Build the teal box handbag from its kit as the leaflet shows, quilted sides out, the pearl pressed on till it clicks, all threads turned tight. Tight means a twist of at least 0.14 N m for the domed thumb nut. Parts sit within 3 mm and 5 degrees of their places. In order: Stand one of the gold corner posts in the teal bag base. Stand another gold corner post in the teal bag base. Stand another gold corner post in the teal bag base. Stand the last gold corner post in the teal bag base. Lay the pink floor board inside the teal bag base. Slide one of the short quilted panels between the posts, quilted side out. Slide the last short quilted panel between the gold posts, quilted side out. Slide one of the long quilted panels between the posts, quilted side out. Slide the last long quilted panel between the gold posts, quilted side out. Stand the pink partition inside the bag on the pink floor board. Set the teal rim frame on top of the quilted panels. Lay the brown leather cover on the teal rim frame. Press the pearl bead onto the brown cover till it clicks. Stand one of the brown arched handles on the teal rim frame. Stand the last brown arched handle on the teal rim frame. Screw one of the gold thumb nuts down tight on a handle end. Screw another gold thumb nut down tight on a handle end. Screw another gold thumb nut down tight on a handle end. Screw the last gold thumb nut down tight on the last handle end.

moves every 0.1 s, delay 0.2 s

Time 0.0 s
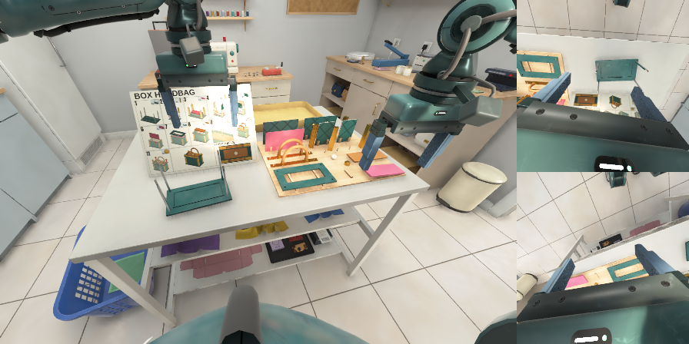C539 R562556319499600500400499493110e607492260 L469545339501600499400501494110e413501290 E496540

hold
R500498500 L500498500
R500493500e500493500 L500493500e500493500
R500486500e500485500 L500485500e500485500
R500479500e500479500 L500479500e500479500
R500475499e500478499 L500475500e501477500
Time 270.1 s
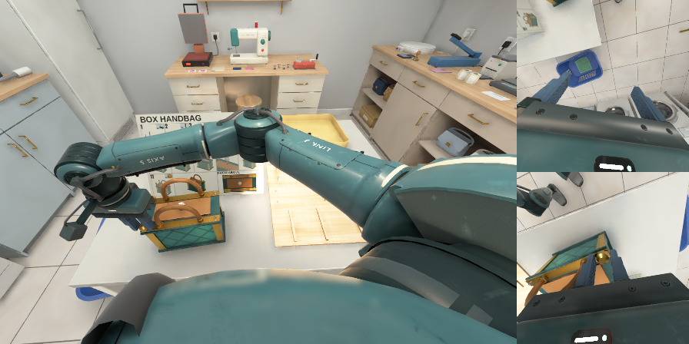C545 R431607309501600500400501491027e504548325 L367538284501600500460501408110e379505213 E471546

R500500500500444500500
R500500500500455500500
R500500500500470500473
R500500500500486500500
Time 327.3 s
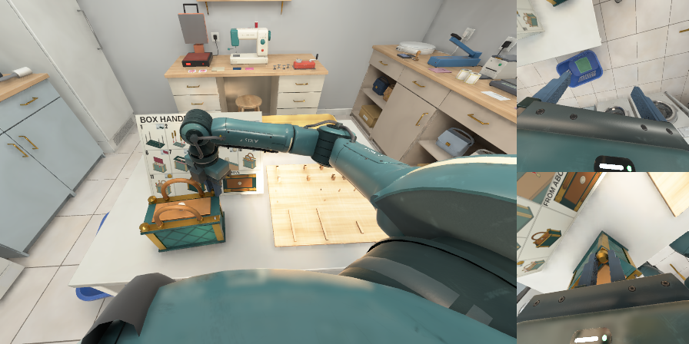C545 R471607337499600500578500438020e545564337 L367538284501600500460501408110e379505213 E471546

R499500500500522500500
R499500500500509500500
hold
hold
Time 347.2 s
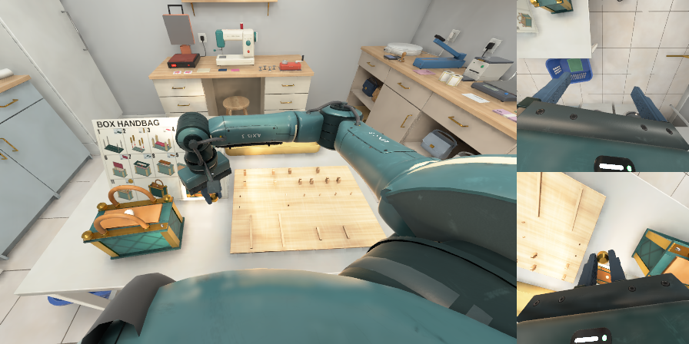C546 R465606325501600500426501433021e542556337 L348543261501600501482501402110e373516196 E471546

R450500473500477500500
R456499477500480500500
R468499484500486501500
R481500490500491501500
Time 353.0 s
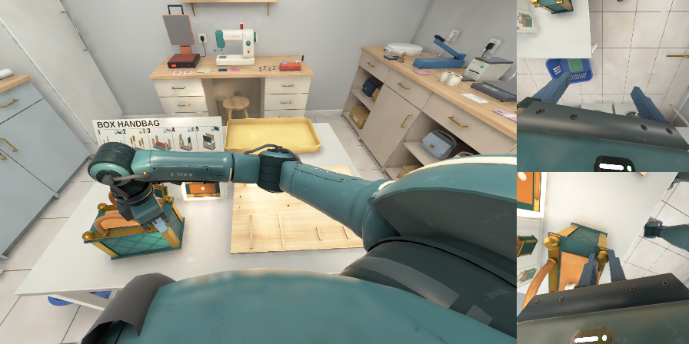C546 R436611310500600500563500423021e509573321 L348543261501600501482501402110e373516196 E471546

hold
R500499500500494500500
R500499500500482500500
R500499500500466500500
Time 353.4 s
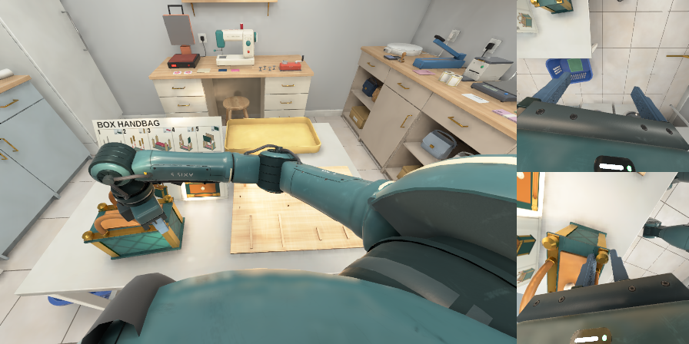C546 R436612309500600499564499424027e509573321 L348543261501600501482501402110e373516196 E471546

R500500500500452500500
R499500501500444501500
R500500500500441501500
R500499500500440500500
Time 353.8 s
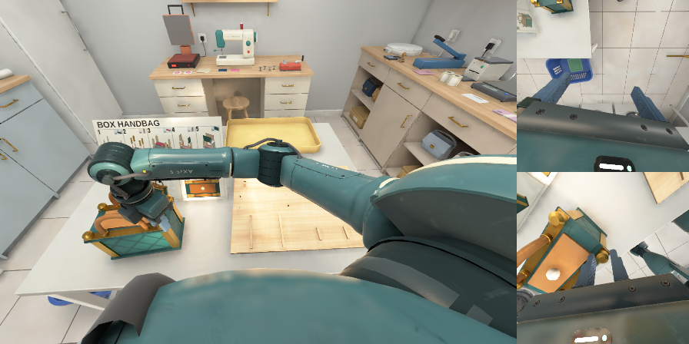C546 R436611309500600499595499469027e509570323 L348543261501600501482501402110e373516196 E471546

R500499500500440500500
R500500500500440500500
R500500500500440500500e501494503
R500500500499440500500
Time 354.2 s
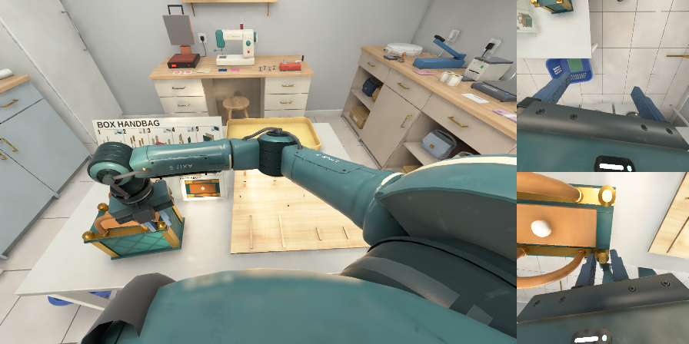C546 R436611309500600499585500552027e509564325 L348543261501600501482501402110e373516196 E471546

R500500500499440500500
R500500501500440501500
R500500501500441501500
R500500500499440500500
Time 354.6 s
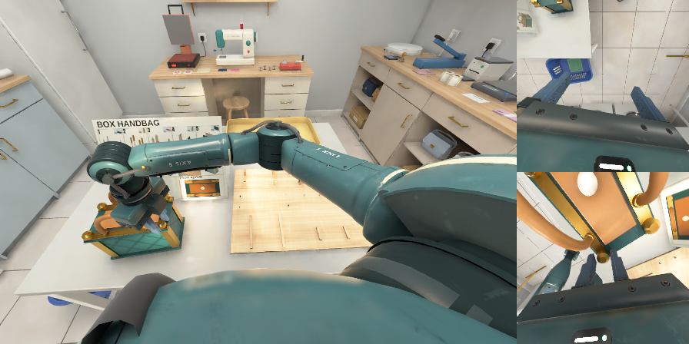C546 R436611309501600499514501599027e509561326 L348543261501600501482501402110e373516196 E471546

R500499500500440500500
R500500500500440500500
R500500500500440500500
R500500500499440500500
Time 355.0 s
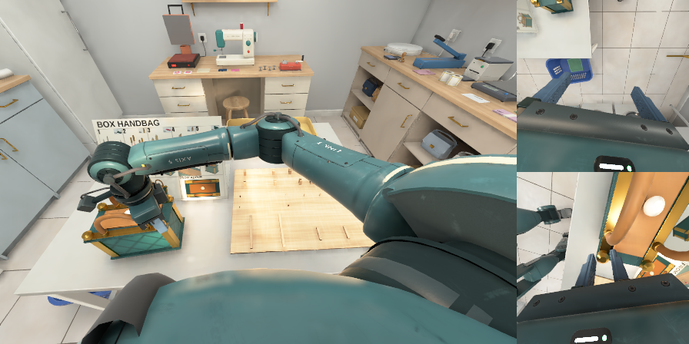C546 R436611309500600499433501574027e509557328 L348543261501600501482501402110e373516196 E471546

R500500500499440500500
R500500500500440500500
R500499500500441501500e501498501
R500500500499440500500
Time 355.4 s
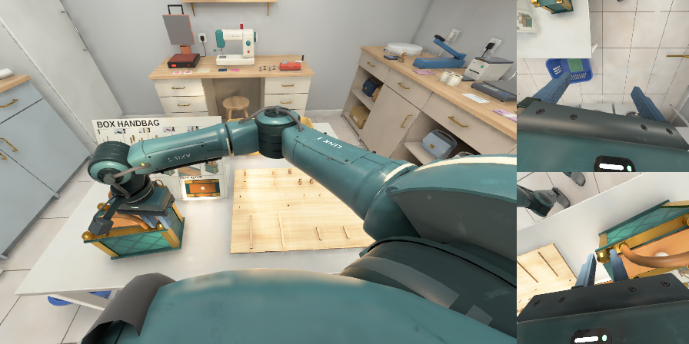C546 R436611309501600499400500496027e509554328 L348543261501600501482501402110e373516196 E471546

R501500500500440500500
R500500500500446500500
R500500500500459500500
R499500500500474500473
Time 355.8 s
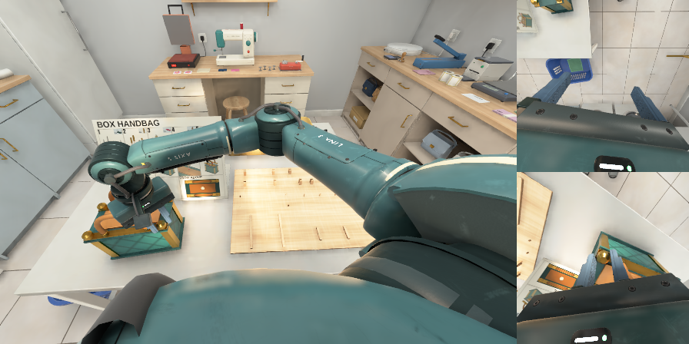C546 R436611309500600499438500421027e509552329 L348543261501600501482501402110e373516196 E471546

R500500500500488500500
hold
hold
R500500500500507500500
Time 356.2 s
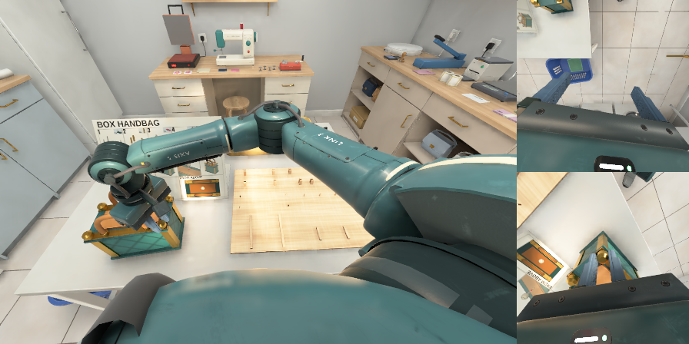C546 R436611309500600499467499406021e509551329 L348543261501600501482501402110e373516196 E471546

R500500500500518500500
R500500500500534500500
R500500500500549500500
R501500500500558500500
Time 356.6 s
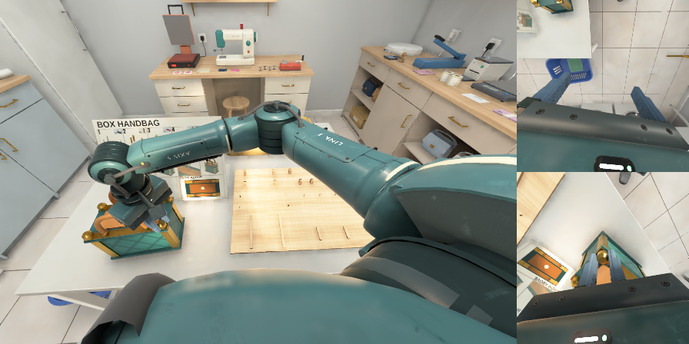C546 R436611309500600499451499413021e509551329 L348543261501600501482501402110e373516196 E471546

R501500500500560500500
R501500500500561499500
R501500500500561499500
R501500500500561499500e500509498
